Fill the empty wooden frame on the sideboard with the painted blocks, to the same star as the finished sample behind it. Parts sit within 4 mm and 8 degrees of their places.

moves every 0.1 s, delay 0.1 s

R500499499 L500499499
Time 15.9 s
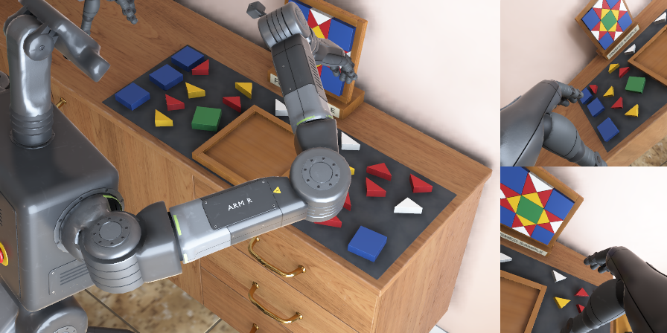C546 R531765564500600500578500562096t515488623i521606624m504606625r487607622l472604602e525740473 L426756598500600500422500438096t515512623i521394624m504394625r487393622l472396602e343747607

hold
Li501500500r500511501l500502501
Li502500500m501500500r500542494l502524507
Li502500500m502500500r502563467l506554496
Lr503550448l507561468
Ll505538455
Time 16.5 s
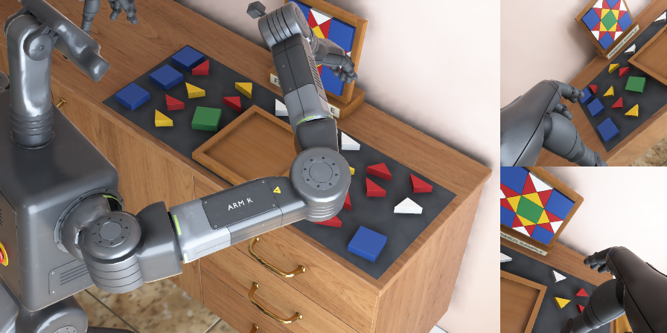C546 R531765564500600500578500562096t515488623i521606624m504606625r487607622l472604602e525740473 L426756598500600500422500438096t515512623i523395624m505394625r488450602l476438605e343747607

Ll501511465
Ll500500486
Lr500499495l500499494
hold
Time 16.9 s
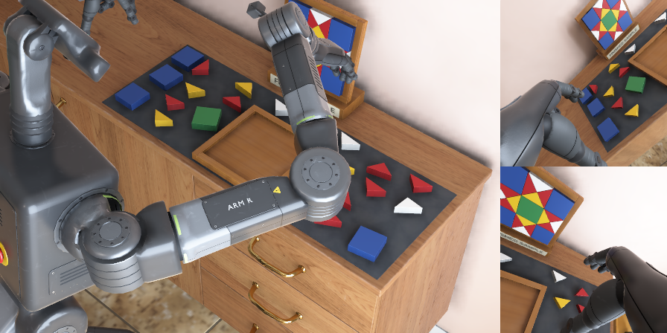C546 R531765564500600500578500562096t515488623i521606624m504606625r487607622l472604602e525740473 L426756599500600500422500438096t515512623i523394624m506394625r490460570l478462563e343747607

Ri501500500r500489501l500498501 Lr500500498
Ri502500500m501500500r500458494l502476507 Lr500500499
Ri502500500m502500500r502437467l506446496
Rm502500500r503450448l507439468
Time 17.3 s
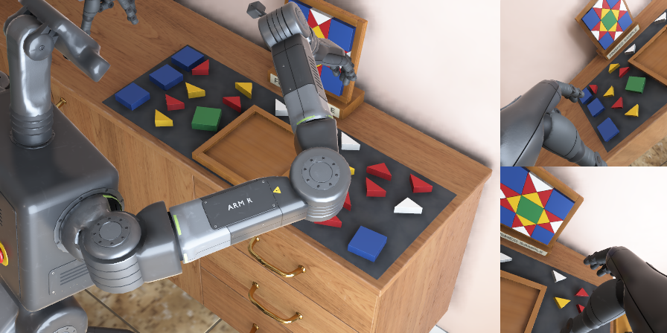C546 R531765564500600500578500562096t515488623i523605624m505606625r487576620l473588608e525740473 L426756598500600500422500438096t515512623i523394624m506394625r490460567l479461560e343747607

Rl505462455
Rl501489465
Rl500500486
Ri500498501r500501495l500501494 Li501502501
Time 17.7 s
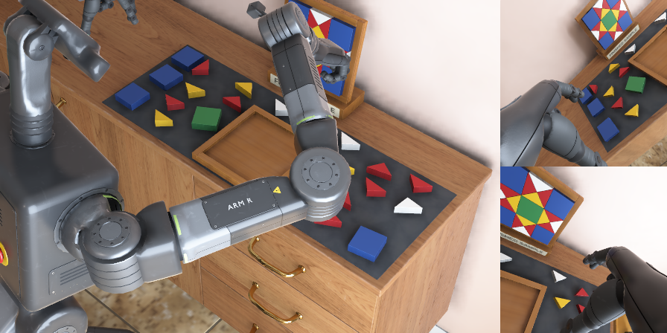C546 R531765564500600500578500562096t515488623i523606624m506606625r490539571l478538564e525740473 L426756598500600500422500438096t515512623i523394624m506394625r490460566l479461560e343747607

R501500495t500506501i500491501m500494500 L500502500t500494501i501509501m500506500
R502501490t500511501i500486501m500488500 L500508503500499500500t500489501i500514501m500512500
R506504481t500512501i501488500m500488500 L501520508500497500500t500489501i500512500m500512500
R510507471t500512500i501496500m500488500 L503532514500495500500t500488500i500504500m500512500
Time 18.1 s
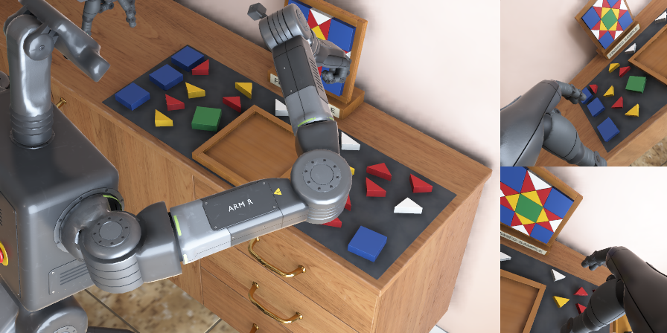C546 R532765561500600500578500562084t515496624i523593626m506598625r490540566l478539560e526740469 L426759600500600500423500437084t515504624i524407626m506403625r490460566l479461560e340747605

R514509463t500505500i500496500m500495500 L504541519501494500500t500494500i500504500m500505500
R515510459t500505500m500495500 L504546522501494500500t500495500m500505500
R515511458t500506500m500498500r500500499l500501499 L504548523501494499500t500495500l500499499
R514510460t500515500i500494500m500493499r500500497l501501498 L504545522500494499500t500485500i500507500m500507499r500500497l501499498
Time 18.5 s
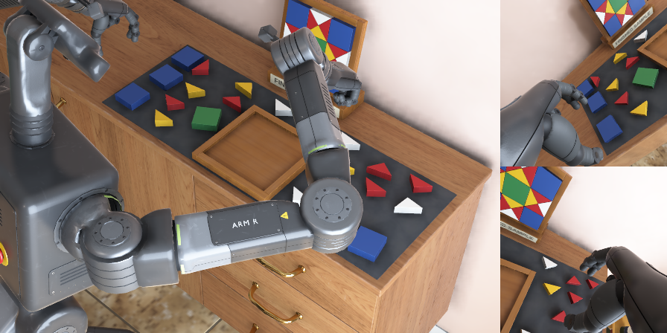C546 R538770546500600500578500562069t515505624i524588626m506589625r490540566l478539560e529744453 L427777609499600500428499431069t515495624i524412626m506411625r490460566l479461560e333747601

R511508469t500504500i500498500m500498500r500500499l501500500 L503535517500495499500t500496500i500502500m500502500r500500499l501500500
R507505479t500496500i500501500m500501500r500500501l500500501 L502524512501496500500t500504500i500499500m500499500r500500501l500500501
R503502489 L501512506
R501500495
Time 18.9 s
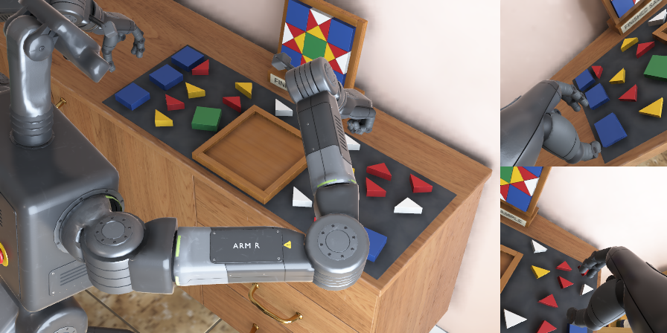C546 R542773535500600500578500562062t515509624i523587626m506587625r490540566l479539559e530746443 L428790615500600500433500426063t515491624i524414626m506413625r490460566l479461559e332748601

hold
hold
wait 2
R500499498 L499498498
R500498498 L499497498
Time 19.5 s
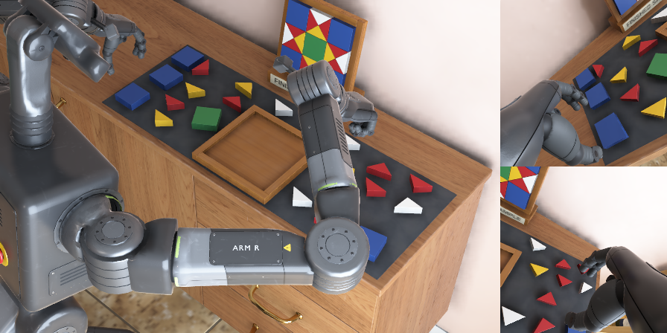C546 R543773535500600500578500562066t515507624i523587626m506588625r490540566l478539560e530746443 L428791616500600500433500426066t515494624i524413626m506413625r490460566l478461560e332748601

hold
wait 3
R499499500501500500500
R498500501502501502500
R497502504504502503500
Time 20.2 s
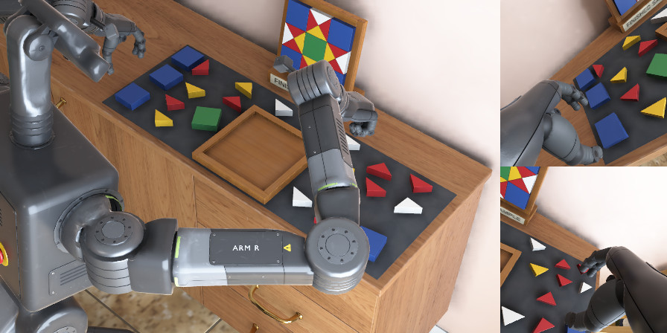C546 R543773535500600501578500562066t515507624i523587626m506588625r490540566l478539560e530747443 L428790615500600500433500426066t515494624i524413626m506413625r490460566l478461560e332748601

R495503507505503505500e500502501
R493504510507503507500e500501501
R491504513509504509500e500501501 L500499499
R489506516510506511500e500503502
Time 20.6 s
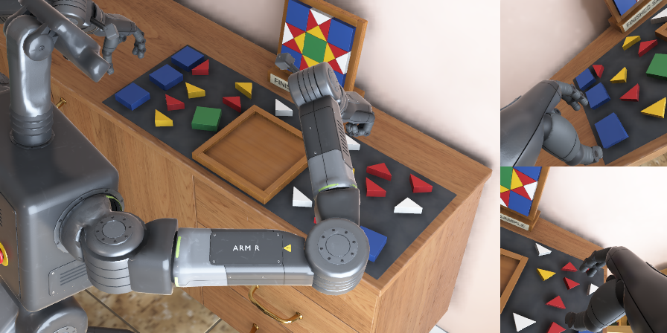C546 R540775539491599509581502559066t515507624i523588626m506588625r490540566l478539560e530747443 L428790615500600500433500426066t515494624i524413626m506413625r490460566l478461560e332748601

R488505518512507513500e500503502
R486505520513508516500e500503502
R485505520514509518500e500504502
R484505522515511521500e500505502
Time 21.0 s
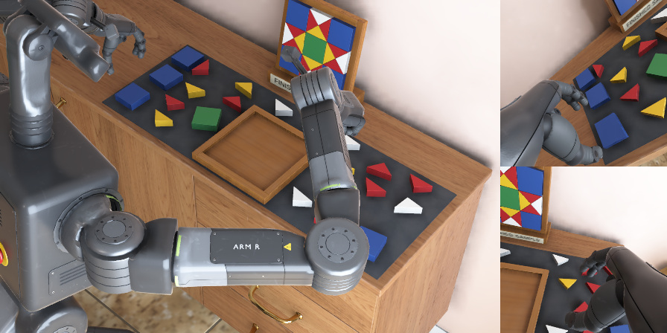C546 R534777548473593526585510551066t515507624i523588626m506588625r490540566l478539560e530749445 L428790615500600500433500426066t515494624i524413626m506413625r490460566l478461560e332748601

R484504523516512524500e500505502
R484502524516514526500e500505503
R485499524516515528500e500505503
R486498524516516532500e500506503
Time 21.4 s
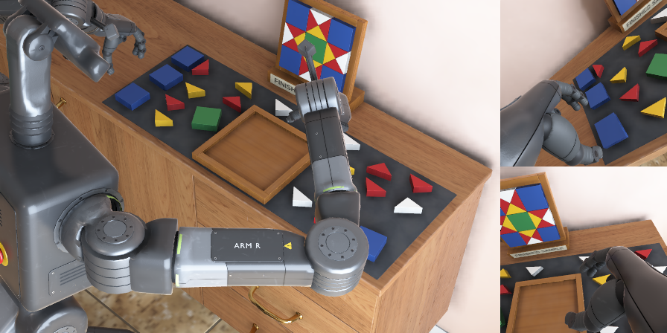C546 R526778559451570552586532539066t515507624i523588626m506588625r490540566l478539560e530751446 L428790615500600500433500426066t515494624i524413626m506413625r490460566l478461560e332748601

R488497523516518535500e500506503
R491495522515519537500e500506503
R493493521515519540500e499507504
R497491519515520544500e499507503
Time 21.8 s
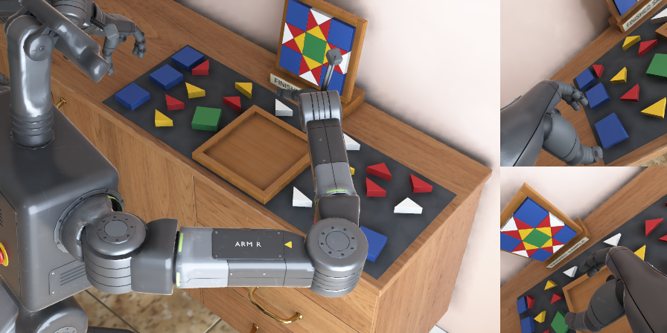C546 R521775570442527577569566529066t515507624i523588626m506588625r490540566l478539560e530753447 L428790615500600500433500426066t515494624i524413626m506413625r490460566l478461560e332748601

R501488516515521549500e499507502
R505483512515521554500e500506500
R509474506516519556500e500504497
R511469499515515551500e500501493
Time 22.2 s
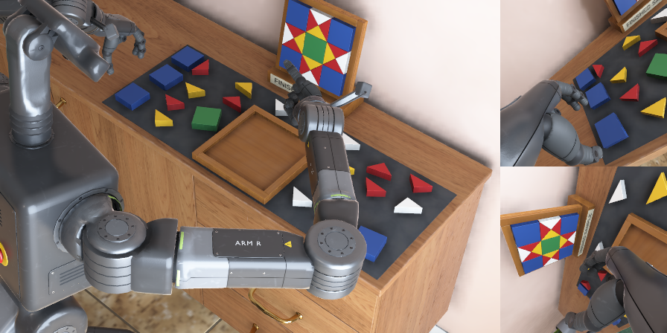C546 R522767578468474591516594532066t515507624i523588626m506588625r490540566l478539560e529755448 L428790615500600500433500426066t515494624i524413626m506413625r490460566l478461560e332748601

R513466494514512545500e500500491
R514467491513511541500e500500491
R517471489511510540500e499500490
R520475487511510540500
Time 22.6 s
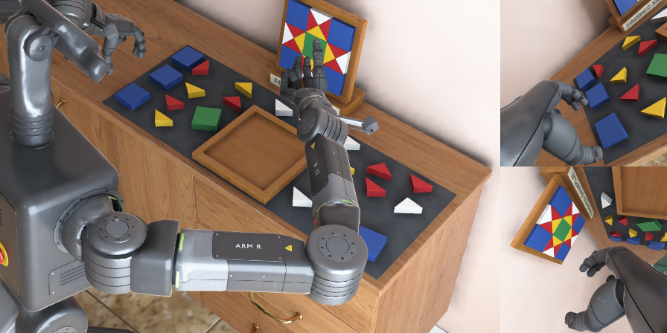C546 R530753576512451586464579550066t515507624i523588626m506588625r490540566l478539560e529754443 L428790615500600500433500426066t515494624i524413626m506413625r490460566l478461560e332748601

R522480486510511539500
R524488485508512539500e500498491
R525492484507512540500e500497491
R525499483506513540500e499499491
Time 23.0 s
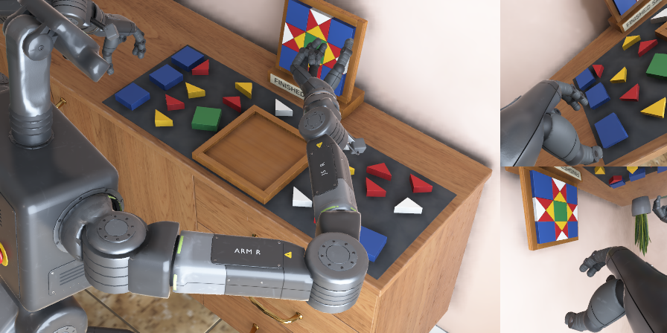C546 R541747570552460576437542565066t515507624i523588626m506588625r490540566l478539560e529753439 L428790615500600500433500426066t515494624i524413626m506413625r490460566l478461560e332748601

R522504482505513539500e499499490
R518510482503512538500e499499491
R515515481502511538500e499499491
R512517481501511537500e499498491
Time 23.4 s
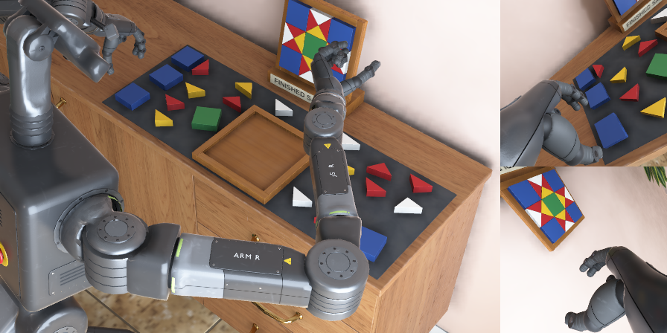C546 R552751563578495563437503578066t515507624i523588626m506588625r490540566l478539560e529753435 L428790615500600500433500426066t515494624i524413626m506413625r490460566l478461560e332748601

R509521479499512536500e498498490
R508524476498513535500e498498489
R509526472498514534500e497498487
R511530468497516534500e497499485
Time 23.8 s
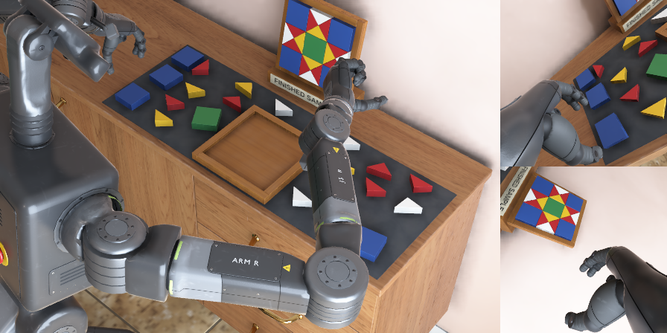C546 R556762553579539548458477588066t515507624i523588626m506588625r490540566l478539560e528752430 L428790615500600500433500426066t515494624i524413626m506413625r490460566l478461560e332748601

R511529463496517534500e496498483
R510530459496518533500
R508528457496519532500
R504526457496519530500
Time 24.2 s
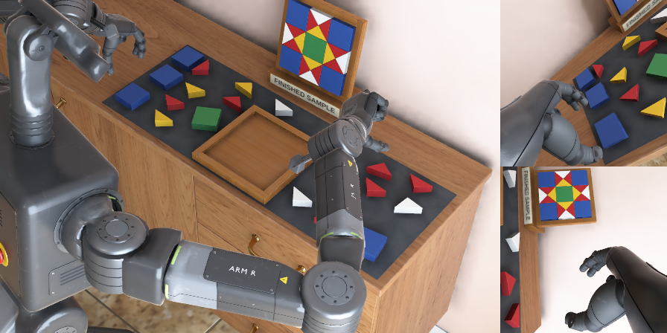C546 R560777537560575526495471596066t515507624i523588626m506588625r490540566l478539560e526752422 L428790615500600500433500426066t515494624i524413626m506413625r490460566l478461560e332748601

R501523459496518527500
R497520463496517525500
R495517467497515523500
R494513471497513519500
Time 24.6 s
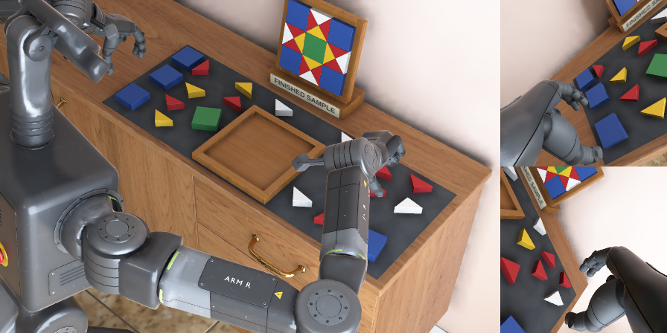C546 R560787520531595509529482594066t515507624i523588626m506588625r490540566l478539560e524751415 L428790615500600500433500426066t515494624i524413626m506413625r490460566l478461560e332748601

R493510474497511517500
R492507478498509515500
R493505482498507512500
R494504486498506509500
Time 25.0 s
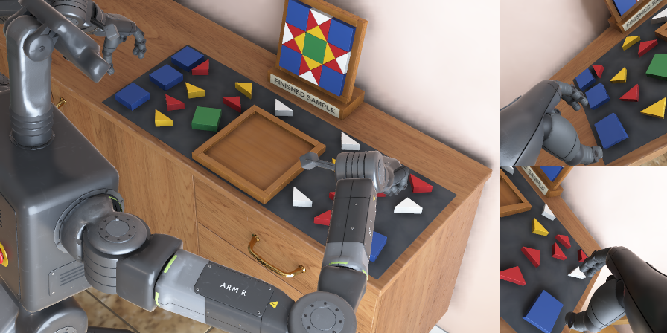C546 R556792509508600502546494588066t515507624i523588626m506588625r490540566l478539560e522751411 L428790615500600500433500426066t515494624i524413626m506413625r490460566l478461560e333748601

R496502491499504506500
R497501494499502504500
hold
hold
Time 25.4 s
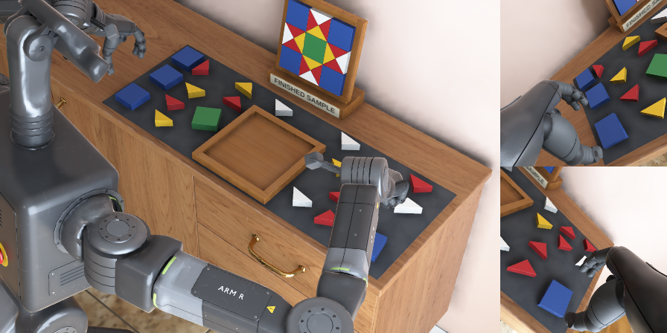C546 R555793506500600500551500586066t515507624i523588626m506588625r490540566l478539560e521751410 L428790615500600500433500426066t515494624i524413626m506413625r490460566l478461560e333748601

hold
hold
L500505500
R500499500 L501513501
R500501501 L501524503
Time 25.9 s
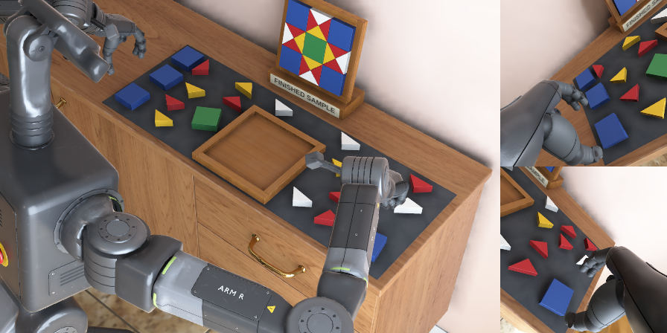C546 R555793506500600500551500586066t515507624i523588626m506588625r490540566l478539560e521751410 L428792615500600501433500426066t515494624i524413626m506413625r490460566l478461560e333748601

R501505501 L502531505
R501513501 L501532504
R501520501 L501527502500500499500
R500525501 L500517501
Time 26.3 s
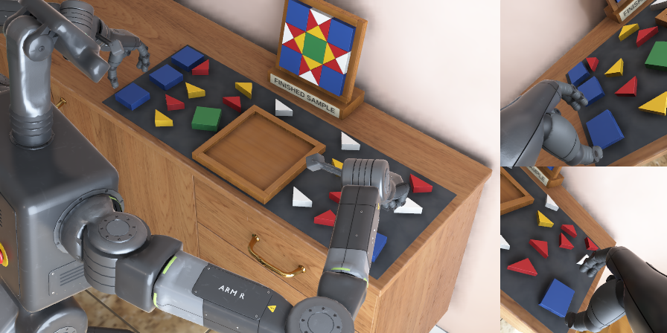C546 R555797507500600500551500586066t515507624i523588626m506588625r490540566l478539560e522753410 L429805617500600500433500426066t515494624i524413626m506413625r490460566l478461560e333751601

R500526501 L500509500
R500521501 L500502499500500500500
R500513501
R500506500500501500500
